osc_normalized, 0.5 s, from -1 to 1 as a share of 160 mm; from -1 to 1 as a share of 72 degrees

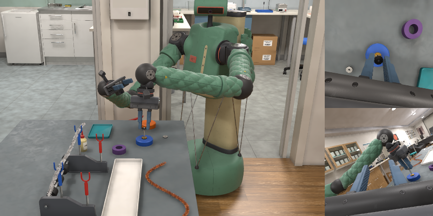R 908 246 173, 8 93 35, 96 3 -28, 45. L 1015 506 74, 19 16 -97, 64 -77 0, 21. Camera 1858 1545 654, -63 -69 -35, -74 67 1

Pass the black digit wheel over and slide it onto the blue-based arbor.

[0.000, 0.000, 0.000, 0.000, 0.000, 0.000, 0.19, -0.005, -0.003, -0.092, 0.000, 0.000, 0.000, 1.00]
